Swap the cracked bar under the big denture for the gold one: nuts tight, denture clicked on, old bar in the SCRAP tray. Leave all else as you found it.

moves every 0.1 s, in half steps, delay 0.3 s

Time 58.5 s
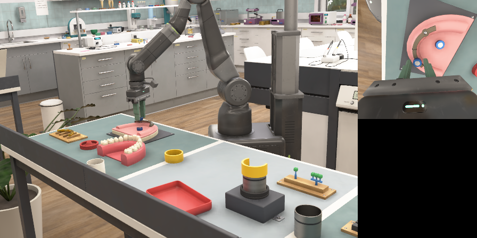C516 R451621667500600500443500418032e514495662

R502498500500616500500
R500498500500616500500
R500500500500616500500
R502500500500616500500
R502498500500616500500
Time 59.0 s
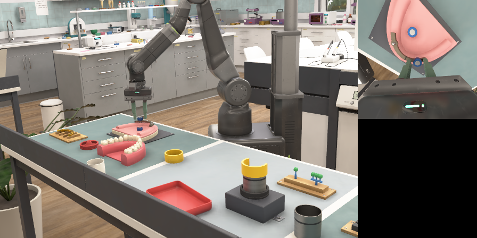C516 R451621667500600500401500516032e514495662

R502498500500616500500
R502500500500616500500
R502500500500616500500
R502498500500616500500
R502498500500616500500
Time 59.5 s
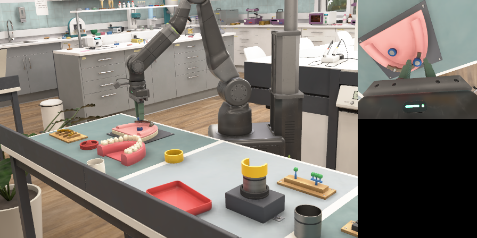C516 R451621667500600500471500596032e514495662

R500500500500616502500
R500500500500616502500
R502498499500616500500
R502498500498616500500
R502500500500608500468
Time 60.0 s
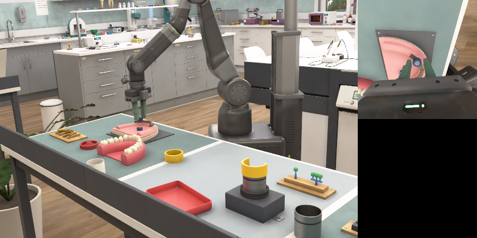C516 R451621667500600500573500568032e514495662

R502500500500568500500
hold
hold
R502498500500500500500
hold
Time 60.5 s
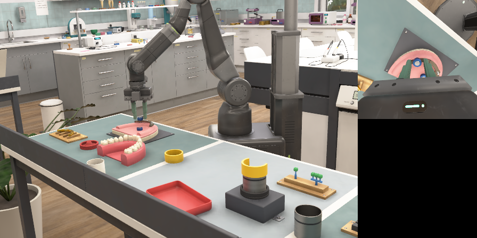C516 R451621667500600500598500479032e514495662

R502498500500492500500
R502498500500450500500
R502498500500406500500
R502498500500388500500
R502498500500384500500
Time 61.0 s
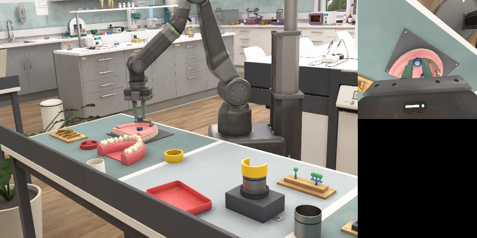C516 R451621667500600500599500486022e514495662

R502498500500384500500
R502498500500384500500
R502498500500384500500
R502498500500384500500
R502498500500384502500
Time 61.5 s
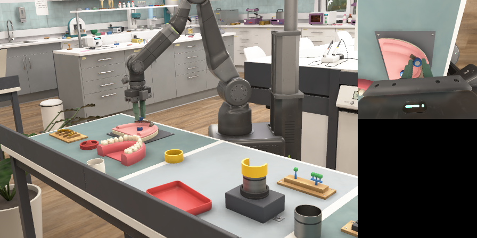C516 R451621667500600500560500580022e514495662

R502498500500384502500
R502498500500382500500
R502498500500382500500
R502498500500384500500
R502498500500384500500
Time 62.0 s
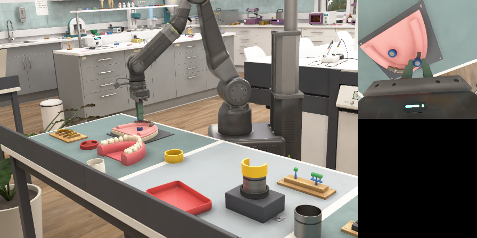C516 R451621667500600500454500589022e514495662

R502498500500384500500
R502498500500384500500
R502498500500384500500
R502496500500384500500
R502496500500384500500
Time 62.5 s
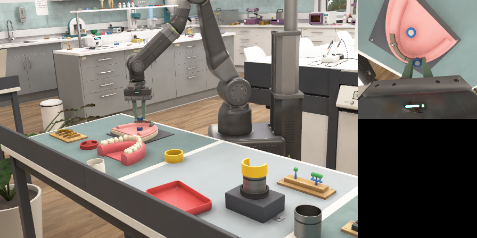C516 R451621667500600500400500498022e514495662

R502494500500384502500
R502492500500382502500
R502494500500392500500
R502496500500434500500
R502498500500476500500
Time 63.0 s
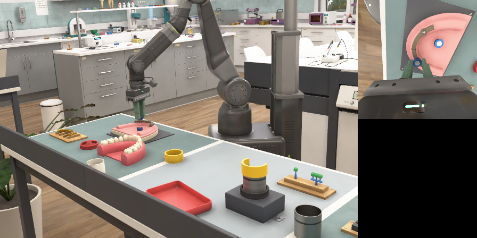C516 R451620667500600500458499409022e515495663

hold
hold
R497490495500506500500
R493480488500510500500
R481484470500520500500
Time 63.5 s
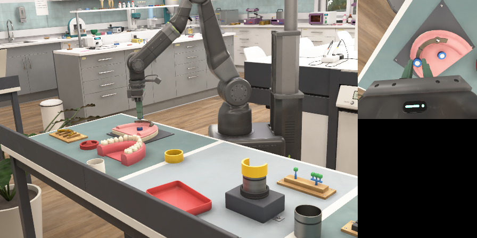C516 R451620667500600500499500400022e515494663

R469494453500530500500
R465504445500534500500
R467512450500536500500
R479526468500532502500
R491538485500524502500
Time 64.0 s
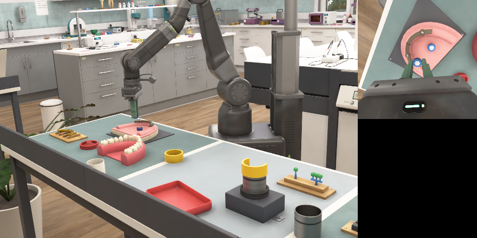C516 R446617659500600500480500402022e514495660

R499536498498514500500
R500528500
R502514500
hold
hold
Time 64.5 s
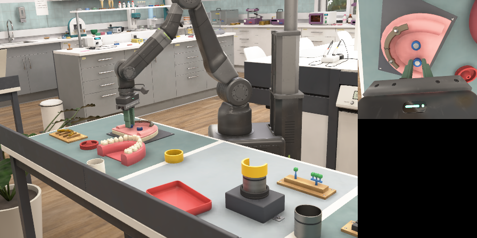C516 R442626652500600500459500409022e506499656

hold
R501498502500500500510
hold
hold
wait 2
R502500500
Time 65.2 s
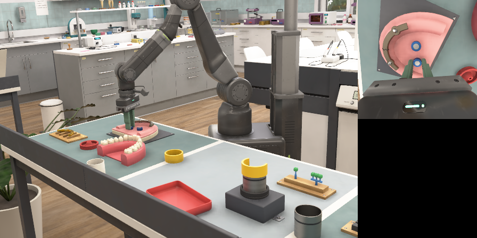C516 R442627653500600499459500409022e504500655

R502488500500502502500
R502468500500504502500
R511458505500512500500
R526460513500524500500
R549472525500536500500
R575486538500542500500
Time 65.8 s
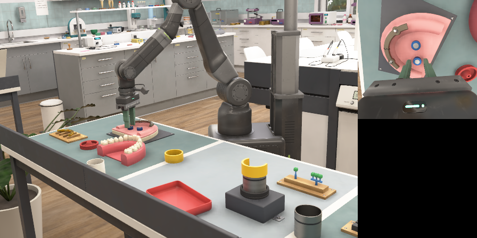C516 R442625653500600499458499409032e507499656

R579500539500538500500
R560512530500528498500
R533524517500516498500
R513532505
R504528501500502500467
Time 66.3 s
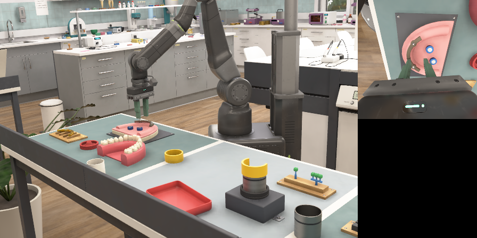C516 R456618660499600499431499427032e521493661

hold
hold
hold
hold
hold
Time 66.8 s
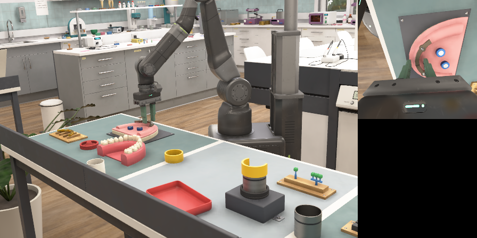C516 R461624662500600499426499433032e519493661

hold
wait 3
R502484500
R502466500
R503454497
R503448488
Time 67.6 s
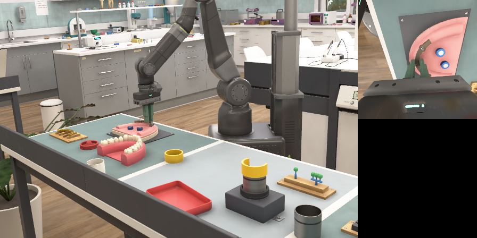C516 R461624662500600499426500433012e519493661

R507454465
R513464435
R518478407500502500500
R521488386500504500500
R524494376
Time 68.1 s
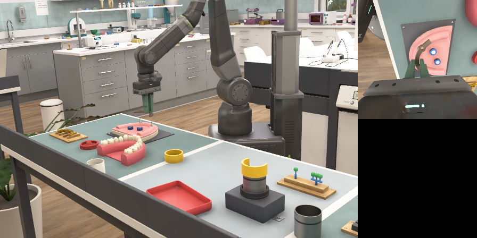C516 R462612656500600500426499433012e529491663

R524498374498504500500
R524500374498504500500
R525500372498504500500
R525500372498504500500
R524500374498506500500
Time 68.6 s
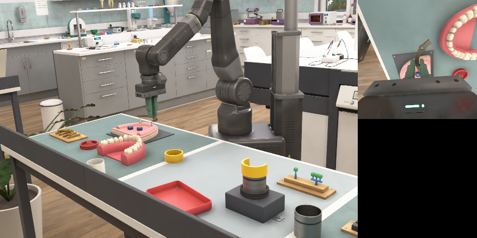C516 R468609624499600501424500435012e532491656

R522500374498506500500
R523500372498504500500
R523500372498504500500
R524500374498506500500
R524500374498506500500
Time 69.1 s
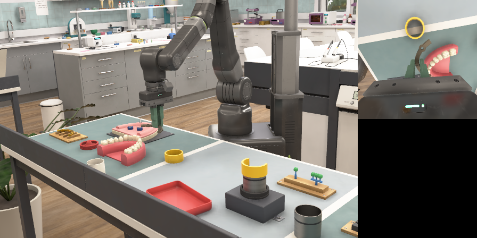C516 R474609589500600501421500439012e530494641

R524500374498506500500
R522500374
R522498375498504500500
R524498376498506500500
R524500376
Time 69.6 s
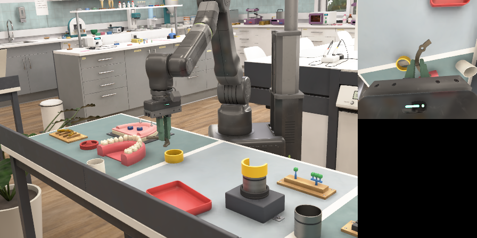C516 R481609553500600500418500443012e528503620

R524500376500504500500
R521502377
R521508386498502500500
R520518400
R513530427498502501500
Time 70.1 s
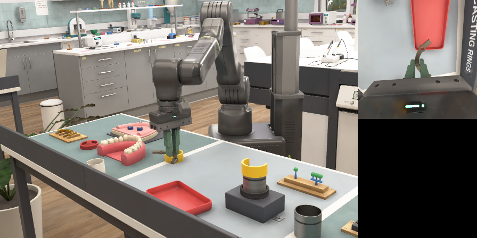C516 R488609518500600501416500446012e529518598

R508540454
R503542482498502500500
R500538498
R499522504
hold
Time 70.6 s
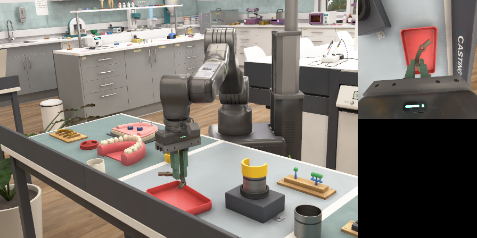C516 R492617497500600500415500448012e529539581

hold
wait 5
R500512502
R499528504
R499538504
R500538502
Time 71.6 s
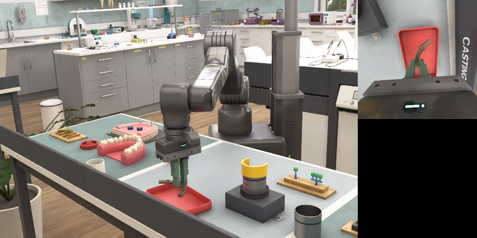C516 R492622497500600500415500448012e529541579

R500532502
R501522502
R501510502
hold
hold
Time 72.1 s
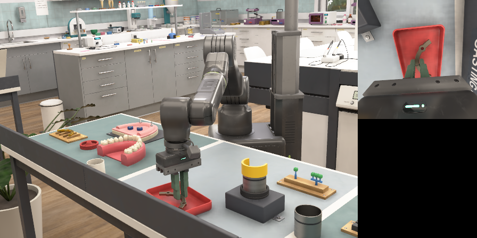C516 R492631497500600500415500448012e528544578

R500498502502500500516
hold
hold
hold
R500494502
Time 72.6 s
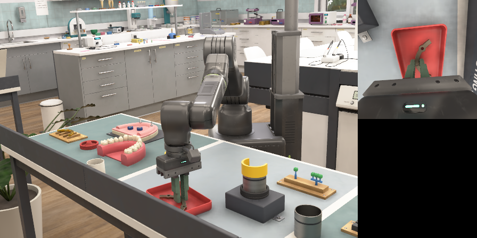C516 R492633497500600500415500448012e528545577

R501476502
R501456502
R501438502
R499428504500500500512
R490434516
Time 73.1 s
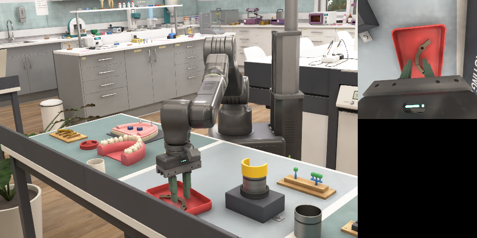C516 R492631497500600501415500448028e528544578

R479448532500498500500
R465462555
R451472576500498500500
R437484593500498500500
R430492604500498500500
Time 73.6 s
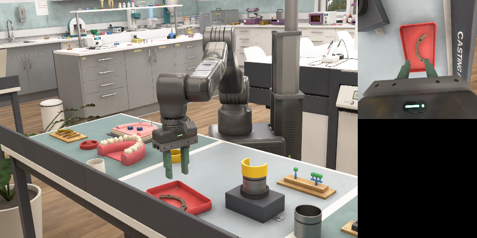C516 R489614500500600500415500448040e528536582

R429496608500498500500
R429496608500496500500
R429498608500496500500
R429498608500496500500
R431498606502496500500
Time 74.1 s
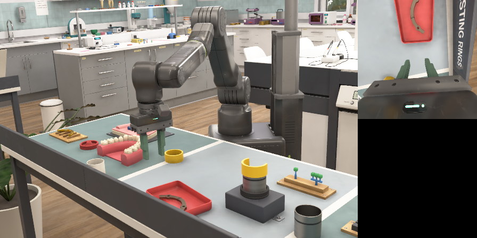C516 R472610525500600500416500446040e521521598

R429498606502496500500
R429498608
R429498608500496502500
R431498606500496502500
R431498608502496500500
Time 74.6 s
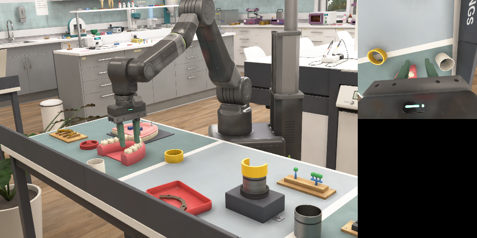C516 R452610555500600500418500442040e512513613

R429498608502496500500
R429498606500496500500
R431496606500496500500
R431498608502496500500
R429498608501496502500
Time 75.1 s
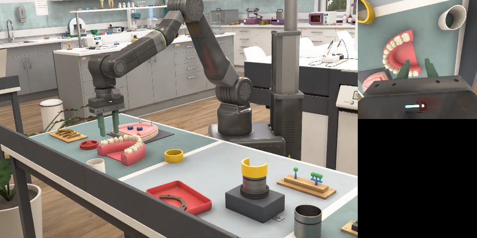C516 R431610584500600500420500439040e503510626

R429498606500496502500
R431498606500496500500
R431498606
R431498606502498500500
R431496608501496502500
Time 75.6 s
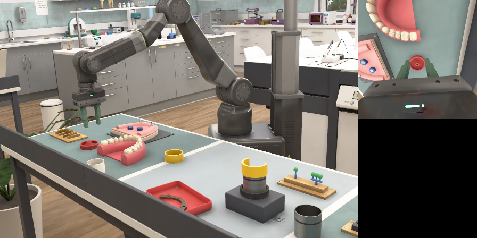C516 R411610614500600500423500436040e491512638

R429498608
R432502604500498500500
R439510592500498500500
R451520578
R469534550
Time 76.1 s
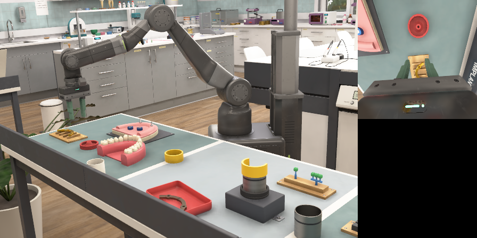C516 R390610643500600500425500434040e478519650

R485544525
R496546507
R501540502
R502522500500498500500
hold
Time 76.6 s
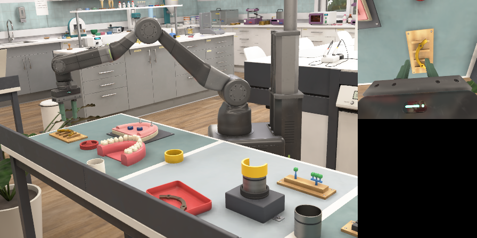C516 R378618661500600500425500433040e467530657

hold
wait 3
R504500499
hold
R502498499
hold
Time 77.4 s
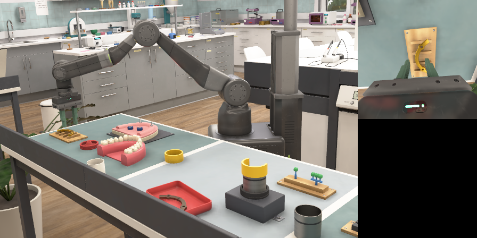C516 R378623661500600500426500433040e465532657

hold
R501510502
R500522506500502500500
R499526506
R500522502
R502512500
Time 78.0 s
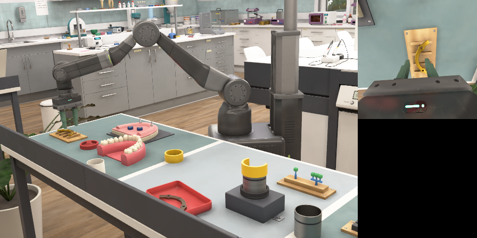C516 R378625661500600500426500433040e465532657

hold
hold
R502498500500500500460
hold
hold
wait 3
